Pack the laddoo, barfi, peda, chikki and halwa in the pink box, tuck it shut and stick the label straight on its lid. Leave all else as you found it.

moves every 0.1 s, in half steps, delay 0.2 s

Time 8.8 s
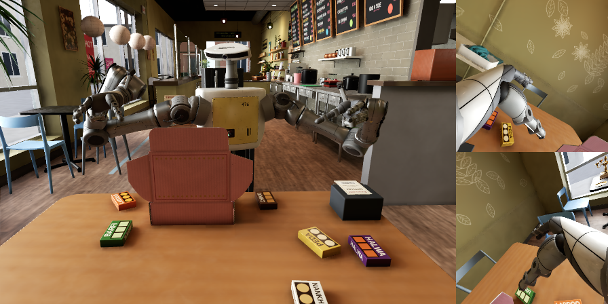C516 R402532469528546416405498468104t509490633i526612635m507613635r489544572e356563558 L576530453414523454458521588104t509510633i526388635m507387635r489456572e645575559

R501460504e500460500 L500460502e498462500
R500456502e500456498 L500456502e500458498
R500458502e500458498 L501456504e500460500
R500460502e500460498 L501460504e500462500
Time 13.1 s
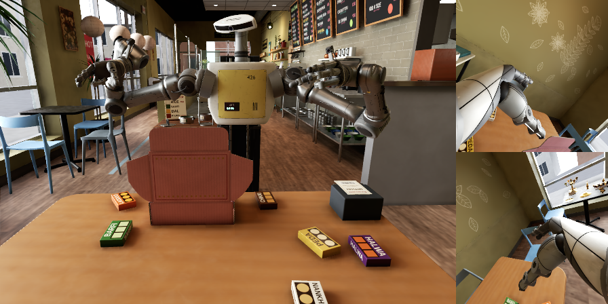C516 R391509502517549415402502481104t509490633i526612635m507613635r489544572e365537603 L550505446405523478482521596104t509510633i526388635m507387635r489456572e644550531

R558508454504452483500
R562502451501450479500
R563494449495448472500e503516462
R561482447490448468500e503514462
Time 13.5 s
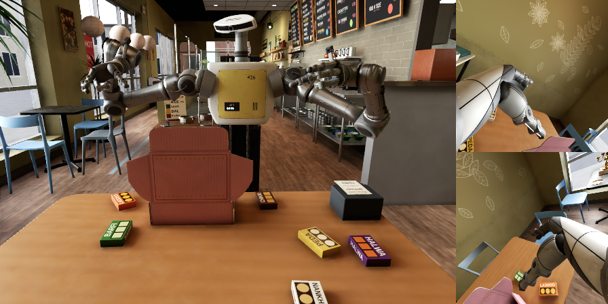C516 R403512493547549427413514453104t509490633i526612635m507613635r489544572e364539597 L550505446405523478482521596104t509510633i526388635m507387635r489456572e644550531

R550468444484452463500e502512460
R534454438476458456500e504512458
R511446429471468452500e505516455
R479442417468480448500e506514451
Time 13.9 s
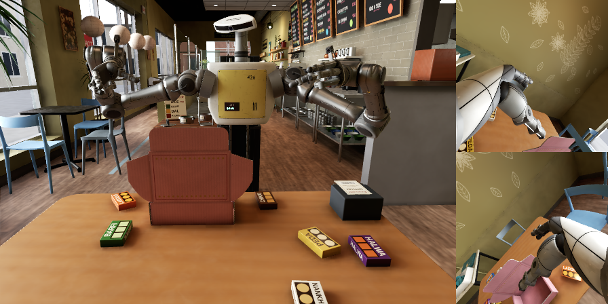C516 R416507481579530447440526425104t509490633i526612635m507613635r489544572e365541589 L550505446405523478482521596104t509510633i526388635m507387635r489456572e644550531

R442444403467496444500e507510447
R406458390471512443500e507510449
R384476387480524439500e506502451
R392492402496526429500e502490460
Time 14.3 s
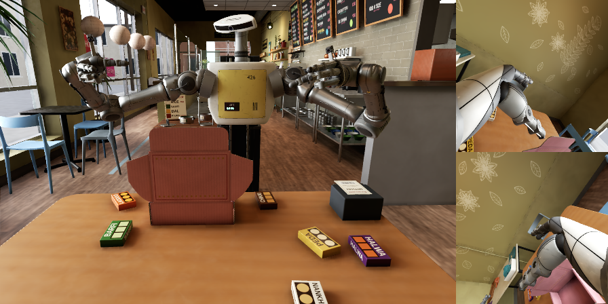C516 R409494463588488455459527413104t509490633i526612635m507613635r489544572e366542578 L550505446405523478482521596104t509510633i526388635m507387635r489456572e644550531

R421498427515514414500e497478472
R461498452531496397500e493466481
R487502466543482386500e491458488
R496514468549478378500e490452492
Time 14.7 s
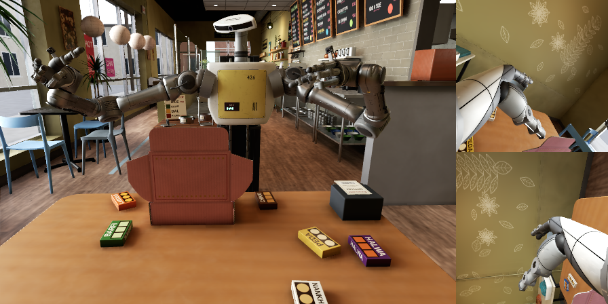C516 R389491444565447445471549418104t509490633i526612635m507613635r489544572e366539572 L550505446405523478482521596104t509510633i526388635m507387635r489456572e644550531

R491528465551484377500e491456490
R479530458549498384500e496464483
R465514451536518406500e501476471
R459496455523536438500e508496459
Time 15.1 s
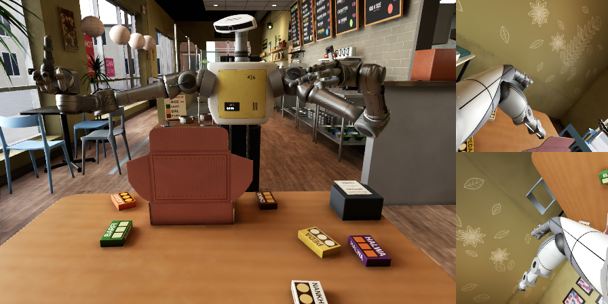C516 R385494435517432429537571441104t509490633i526612635m506613635r489544572e364531570 L550505446405523478482521596104t509510633i526388635m507387635r489456572e644550531

R468496463523542467500e514510449
R483500473527540483500e517512444
R499510482532534490500e518508442
R514520490538528494500e520508441
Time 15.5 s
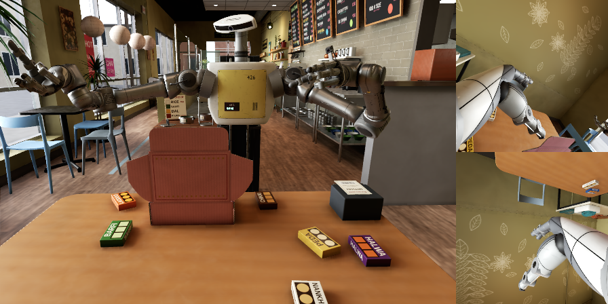C516 R375496425473448419551563442104t509490633i526612635m507613635r489544572e366532562 L550505446405523478482521596104t509510633i526388635m507387635r489456572e644550531

R526530497547520496500e522504441
R527550501556512492500e521494443
R512578505565508479500e516482450
R486596510567510464500
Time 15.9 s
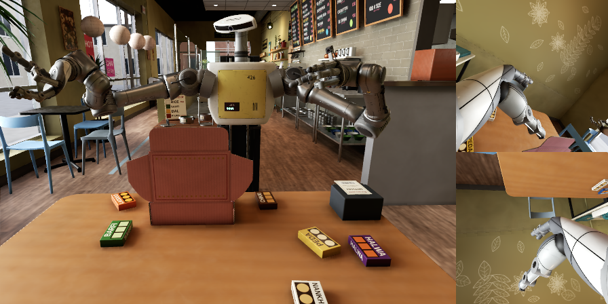C516 R377503423456474414545577454104t509490633i526612635m506613635r489544572e370532551 L550505446405523478482521596104t509510633i526388635m507387635r489456572e644550531

R470596518564512453500e504458474
R468588529559514448500e501456481
R477574539553514449500e500458485
R489556544547512451500e501462487
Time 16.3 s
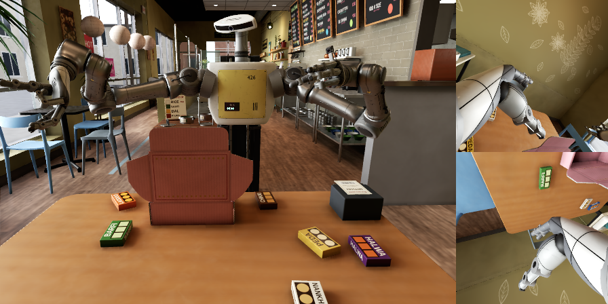C516 R374526425451527417564576486104t509490633i526612635m506613635r489544572e371525546 L550505446405523478482521596104t509510633i526388635m507387635r489456572e644550531

R498540548543510452500e501464489
R507524550538510455500e501466489
R510514549535508458500e502470491
R514502546531504461500e504476491
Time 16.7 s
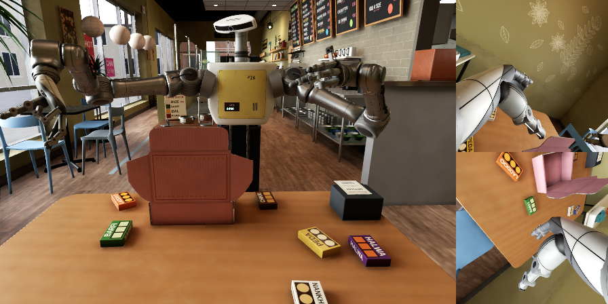C516 R372539435462567436586551502104t509490633i526612635m506613635r489544572e370517546 L550505446405523478482521596104t509510633i526388635m507387635r489456572e644550531

R515496542525504463500e503480489
R516488537523502467500e502482491
R515486535519502470500e502482491
R516482529516500473500e502484493 Le497500497
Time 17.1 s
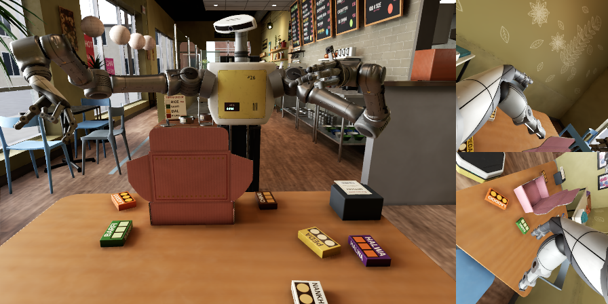C516 R375540444481586453597525506104t509490633i526612635m506613635r489544572e370511546 L550505446405523478482521596104t509510633i526388635m507387635r489456572e644550531

R513480526513500478500e504488493
R510482522510500483500e503490495
R508486516507500486500
R507490513504500491500
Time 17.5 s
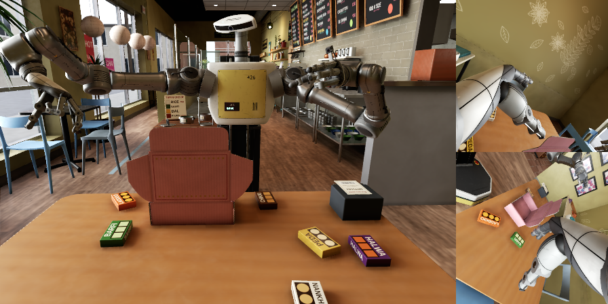C516 R378537451497593463599507508104t509490633i526612635m506613635r489544572e370508546 L550505446405523478482521596104t509510633i526388635m507387635r489456572e644549531

R506494507503500495500
R503494503501500498500
hold
hold
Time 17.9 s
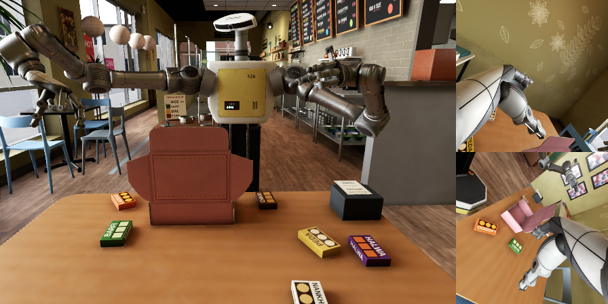C516 R380536452502594466600500508104t509490633i526612635m506613635r489544572e370508546 L550505446405523478483521596104t509510633i526388635m507387635r489456572e644549531

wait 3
R503496505
R505494505
hold
R503496503
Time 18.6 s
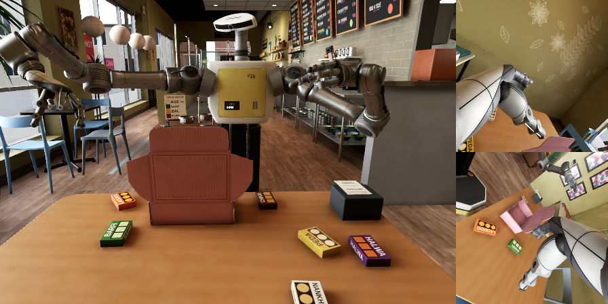C516 R380536453503594466600500508104t509490633i526612635m506613635r489544572e369508547 L550505446405523478483521596104t509510633i526388635m507387635r489456572e644549531

hold
R503500503
R509512512
R520530522
R532554535500494500500
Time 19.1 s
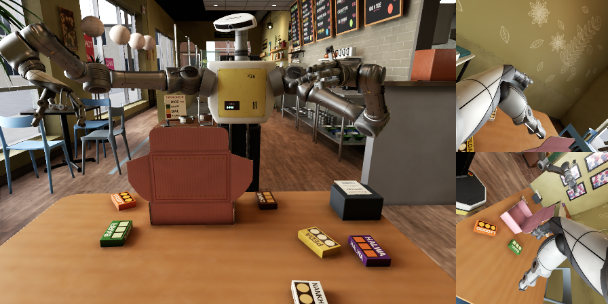C516 R381537453503594466600500508104t509490633i526612635m506613635r489544572e369508548 L550505446405523478483521596104t509510633i526388635m507387635r489456572e644549531

R540572543500486500500
R546582544500478500500
R548586543500472498500
R550586543500470498500e497534513
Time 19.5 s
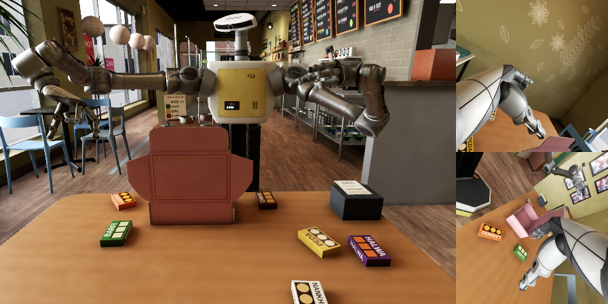C516 R388551461505594466599501516104t509490633i526612635m506613635r489544572e366512556 L550505446405523478483521596104t509510633i526388635m507387635r489456572e644549532

R551586545500470500500e499532511
R551584547502470500500e501534504
R552582549502470500500
R549580545500472500500
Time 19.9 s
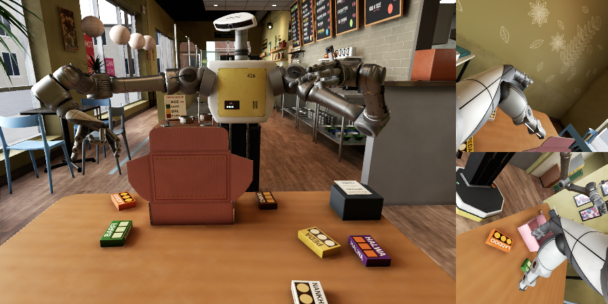C516 R399569470513594468593500537104t509490633i526612635m506613635r489544572e365518559 L550505446405523478483521596104t509510633i526388635m507387635r489456572e644549532

R546578542500474500500
R533562533500482500500
R520542520500488500500
R509526510
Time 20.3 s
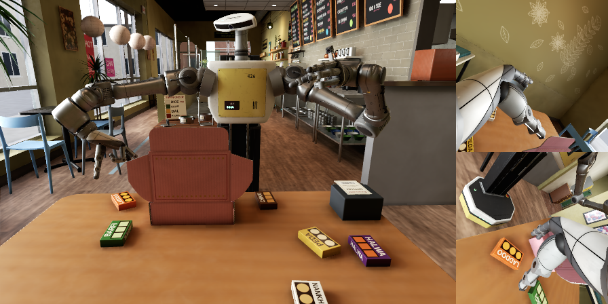C516 R408585478518594471585500553104t509490633i526612635m506613635r489544572e366525561 L550505446405523478483521596104t509510633i526388635m507387635r489456572e644549532

R505514503
R502506501
hold
hold
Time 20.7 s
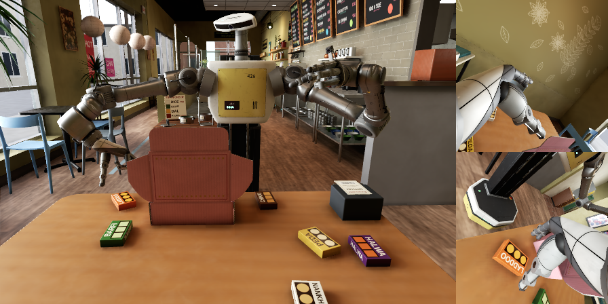C516 R409590479519594471583500555104t509490633i526612635m506613635r489544572e366528560 L550505446405523478482521596104t509510633i526388635m507387635r489456572e644549532

hold
R504518499t501505501i500497501m500497500
R507540496t501508501i500493501m500494500
R507560494500498500500t502510500i500490500m500491500e513538480
R505566495t502510500i500490499m500490500e514538482
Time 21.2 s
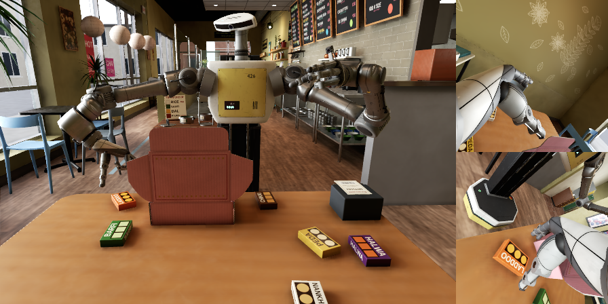C516 R409592479519594471583500555102t509493634i526610636m506611635r489544572e367531560 L550505446405523478482521596104t509510633i526388635m507387635r489456572e644549532

R504556499t502510500i500491499m500489500
R503538503t502510500i500491500m500489500
R501518504t502510500i500491500m500489500
Rt502510500i500490500m500490500
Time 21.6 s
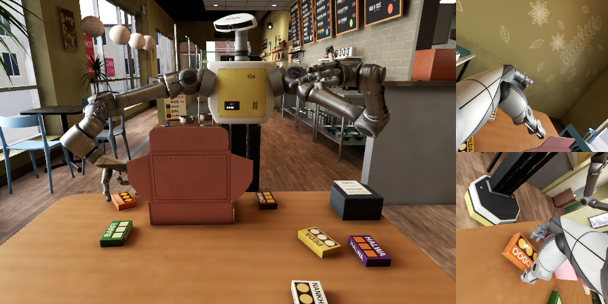C516 R410605478519594472583500556075t511506634i526597635m506598635r489544572e369537558 L550505445405523478482521596104t509510633i526388635m507387635r489456572e644549531

Rt502510500i500489500m500490500
Rt499500500i500499500m501500500
Rt500503499i499500500m500500499r500500498
Rt500509499i500498500m500497499r500500497
